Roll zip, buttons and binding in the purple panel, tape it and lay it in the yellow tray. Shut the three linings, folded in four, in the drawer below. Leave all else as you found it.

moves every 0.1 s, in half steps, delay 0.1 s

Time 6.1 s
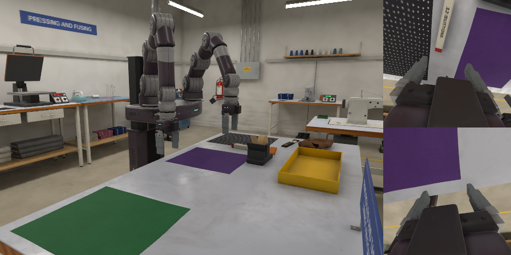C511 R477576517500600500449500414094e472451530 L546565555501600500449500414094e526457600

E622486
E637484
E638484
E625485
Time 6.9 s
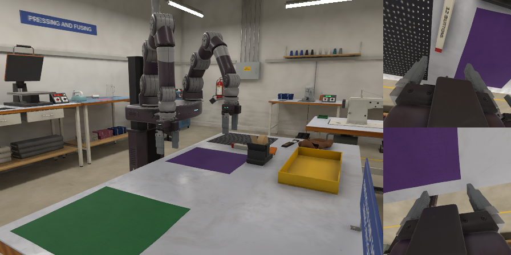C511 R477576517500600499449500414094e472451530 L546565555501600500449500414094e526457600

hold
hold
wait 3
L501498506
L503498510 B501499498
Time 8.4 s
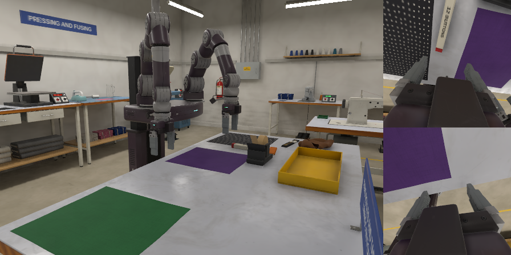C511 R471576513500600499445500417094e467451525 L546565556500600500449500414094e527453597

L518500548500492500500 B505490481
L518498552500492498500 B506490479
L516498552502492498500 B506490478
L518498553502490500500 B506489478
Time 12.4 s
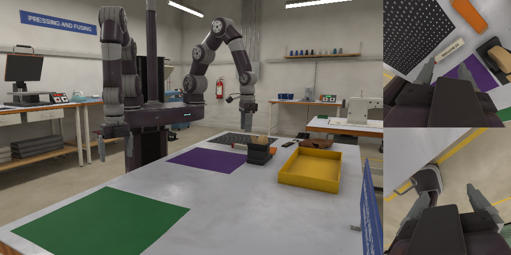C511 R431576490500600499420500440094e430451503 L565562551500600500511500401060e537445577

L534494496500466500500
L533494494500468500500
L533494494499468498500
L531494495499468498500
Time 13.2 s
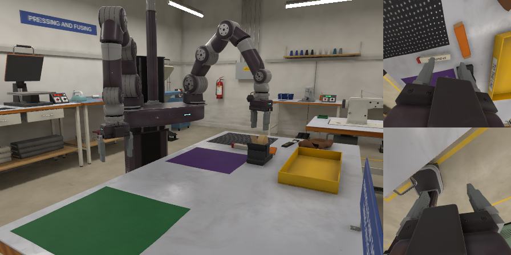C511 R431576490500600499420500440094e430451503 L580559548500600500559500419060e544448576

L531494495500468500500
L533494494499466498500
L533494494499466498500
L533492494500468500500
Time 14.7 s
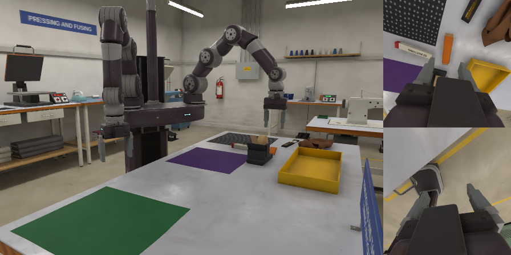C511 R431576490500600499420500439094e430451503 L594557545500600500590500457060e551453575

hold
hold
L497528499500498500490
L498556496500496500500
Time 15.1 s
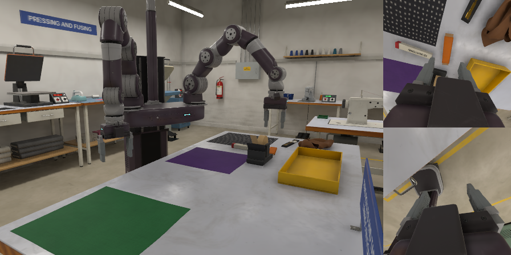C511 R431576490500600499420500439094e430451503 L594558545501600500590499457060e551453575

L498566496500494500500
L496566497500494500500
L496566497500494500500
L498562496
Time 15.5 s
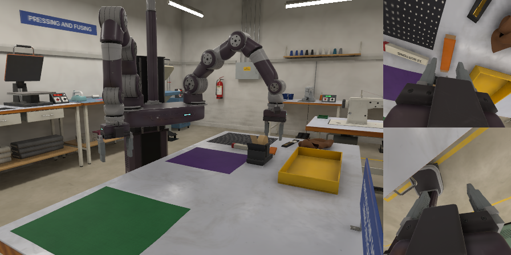C511 R431576490500600499420500439094e430451503 L594573544500600500592500461050e556461571

L497550499499498498500
L498534501
L499526503
L499524503
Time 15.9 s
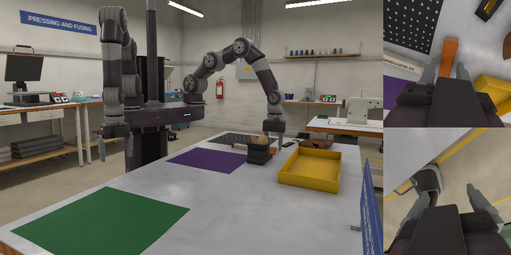C511 R431576490500600499420500440094e430451503 L593583543500600500593500462050e560468568

L498514501
L498504501
hold
hold
L500500500
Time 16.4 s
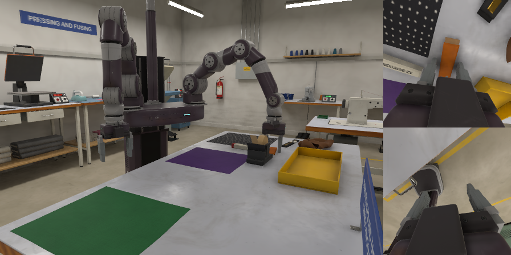C511 R431576490500600499420500439094e430451503 L593585543501600500593499462050e560470567

L500496500500500500497
hold
L498496501498500501497
hold
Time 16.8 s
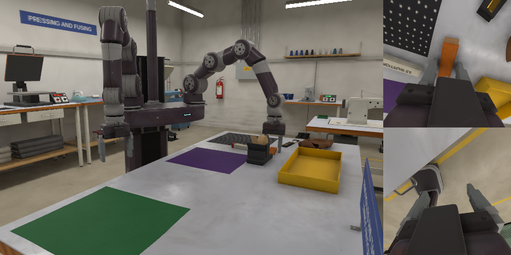C511 R431576490500600499420500439094e430451503 L593585543501600500593500462044e560470567

L499496503500500500497
hold
L498498501500500500497
hold
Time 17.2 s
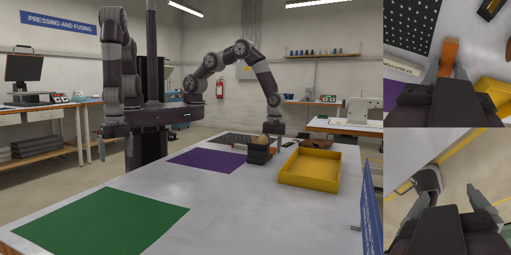C511 R431576490500600499420500440094e430451503 L593585543500600500593500462038e560470567

L499498503500500500497
hold
L499498503500500500497
hold
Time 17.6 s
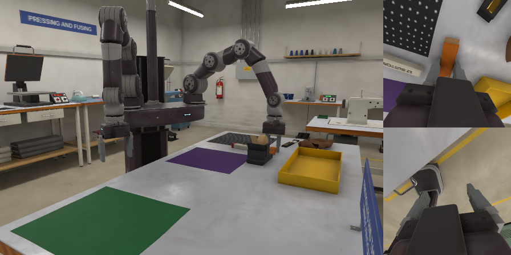C511 R431576490500600499420500439094e430451503 L593585543500600500593500462032e560470567

L498498501500500500497
hold
hold
L500498500500500500497
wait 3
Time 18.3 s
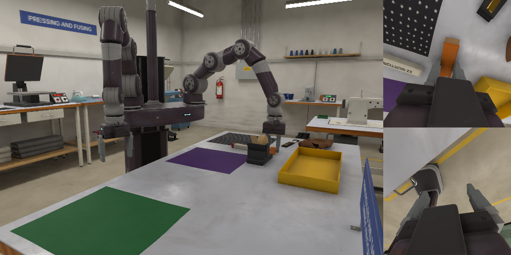C511 R431576490500600499420500439094e430451503 L593585543500600500593500462032e560470567

L499480503
L497462504
L496454502
L495454503
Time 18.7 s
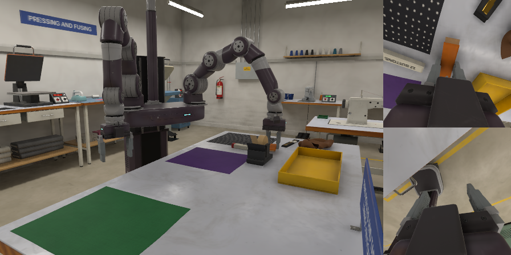C511 R431576490500600499420500439094e430451503 L593580543500600500593500462032e559467568

L486458503500508500500
L476462506500518500500
L467470506500524500500
L458480506501526502500
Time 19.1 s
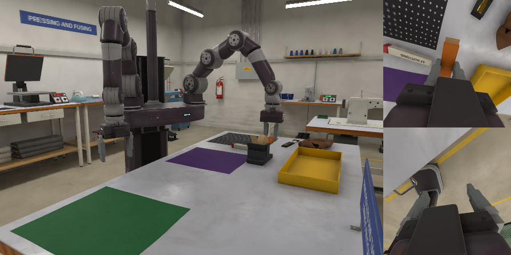C511 R431576490500600499420500439094e430451503 L590571544501600500589499454032e554460571

L453486509501528502500
L451492510500530500500
L448494509500530500500
L448494509500530500500
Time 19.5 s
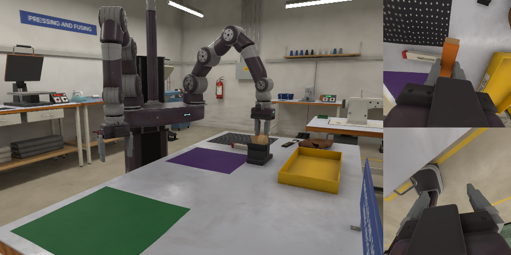C511 R431576490500600499420500439094e430451503 L579569545501600500577499436032e548454572

L446494508498530501500
L444496509499532503500
L445496507501532502500
L445496502500532500500
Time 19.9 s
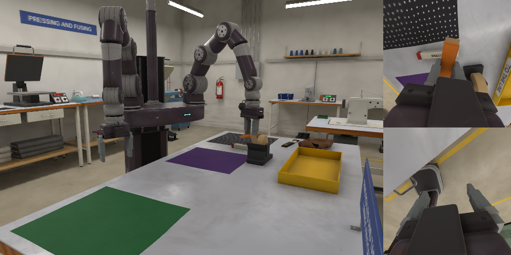C511 R431576490500600499420500439094e430451503 L568568547500600500559500419032e542450572

L443496494500532500500
L445498486501534502500
L449500477501534502500
L453500471498534501500
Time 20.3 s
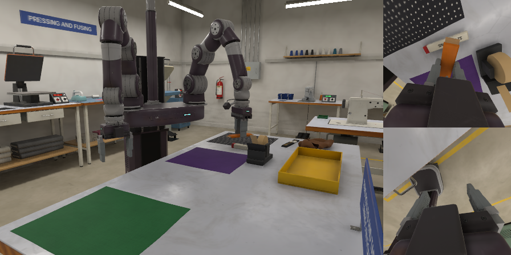C511 R431576490500600499420500440094e430451503 L555567545501600500537500407032e535448571

L454500465498534501500
L455500463501532502500
L457502462501532502500
L460502462498534501500
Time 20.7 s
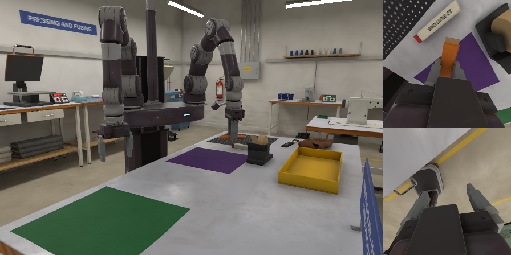C511 R431576490500600499420500439094e430451503 L545568536501600501512501401032e529448566

L461502464498532501500
L459500465498532501500
L461500464498532501500
L461500464499530503500
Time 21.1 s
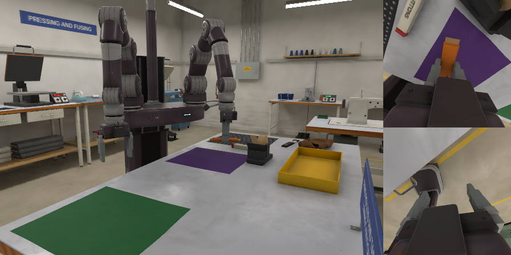C511 R431576490500600499420500439094e430451503 L536568528501600500487500401032e524450561

L462502466499528503500
L463502468498528501500
L465502469498528501500
L466502470500528500500
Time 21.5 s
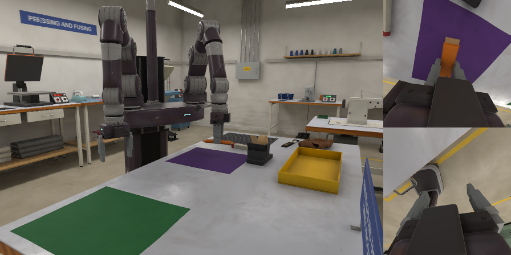C511 R431576490500600499420500439094e430451503 L528569520500600500465500406032e519452557

L467508472500526500500
L471516475498520501500
L479526482498512501500
L488534490
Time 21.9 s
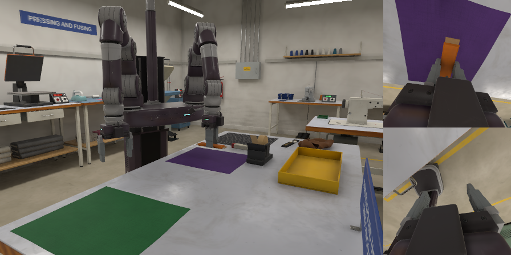C511 R431576490500600499420500439094e430451503 L521572514500600500450500414032e515455552

L495540496
L498538501
L499528503
L500518504
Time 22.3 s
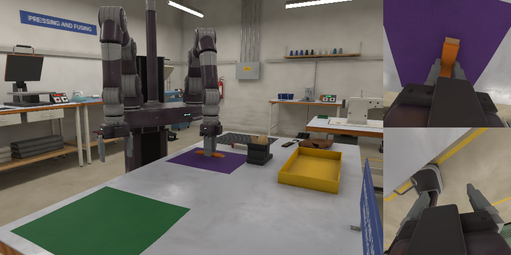C511 R431576490500600499420500439094e430451503 L520581513500600500449500414032e515461547

L502512504
L502512504
hold
hold
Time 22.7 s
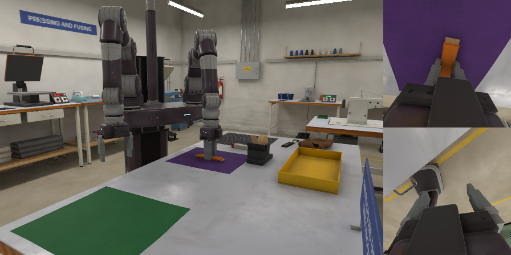C511 R431576490500600499420500440094e430451503 L520584513500600500449500414032e515464545

hold
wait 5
L501498502500500500516
hold
hold
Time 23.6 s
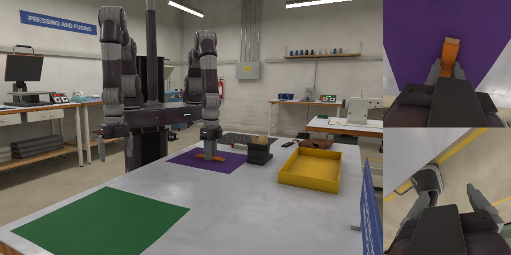C511 R431576490500600499420500439094e430451503 L520584513500600500449500414043e515464545

hold
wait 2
L500472504
L501444506
L509436513
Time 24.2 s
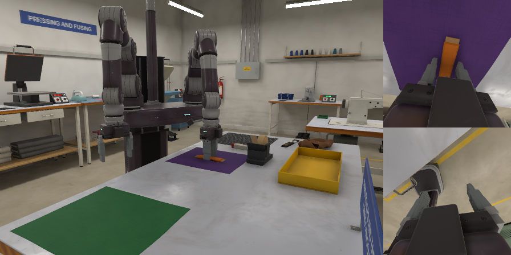C511 R431576490500600500420500439094e430451503 L520582513500600500449500414048e515462546

L521444518500498500500
L536460529500488500500
L548474540501480502500
L556486545500476500500
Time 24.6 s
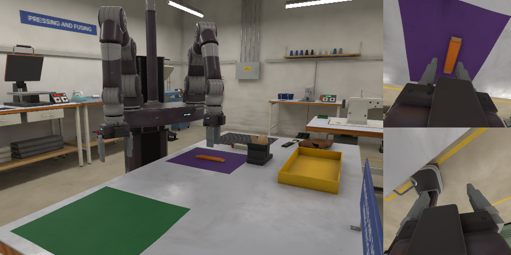C511 R431576490500600499420500440094e430451503 L525570517500600500452500412048e517454554

L557492547500474500500
L557494549502472499500
L558492551502472499500
L561492551502472499500
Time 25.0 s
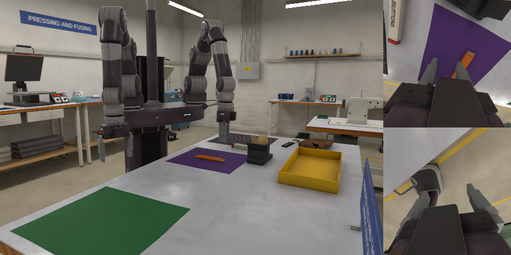C511 R431576490500600499420500440094e430451503 L537568526499600500470499405048e524450561

L564492552501472497500
Re501500502 L565494554501472497500e538490525
L567494555500470500500
L568494557500470500500
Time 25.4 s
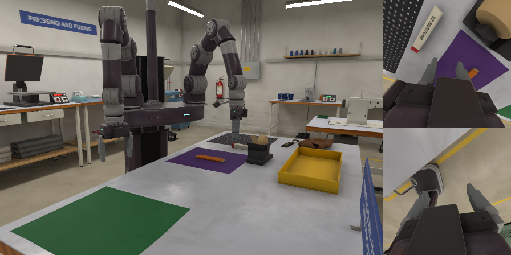C511 R431576490500600499420500439094e430451503 L551566537500600500491500400048e532448567

L568494557502470499500
L569494554502468499500
L574496549501468497500
L576500546501470497500
